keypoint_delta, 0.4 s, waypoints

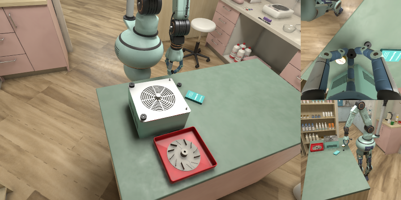R 161 621 794, 0 100 -1, 57 -1 -82, 19, tips 0 -16 146, 16 9 146, -15 9 146. Base. Camera 1560, 5 74 67, 100 -7 0

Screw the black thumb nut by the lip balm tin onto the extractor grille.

R496416480498499472501500531t500512494i484491491m515491491 B500500500
